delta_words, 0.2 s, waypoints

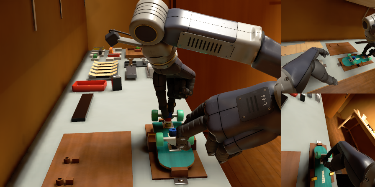R 54 268 865, -1 100 0, 48 0 88, 5, tips 16 32 124, 16 60 126, 7 45 63, -10 43 56, -22 42 51. L 111 210 539, -3 71 71, 100 0 4, 92, tips 15 7 124, 24 -100 125, 7 -100 126, -10 -40 66, -22 -39 59. Base. Camera 331, -1 26 97, 100 3 0

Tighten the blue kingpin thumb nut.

R right 1 up 1 tipaway 1 cw 5 close 2i500500500m500499500r500499500l501499500 L right 0 open 1t500500500i500500500r500500500l500500500 B500500500
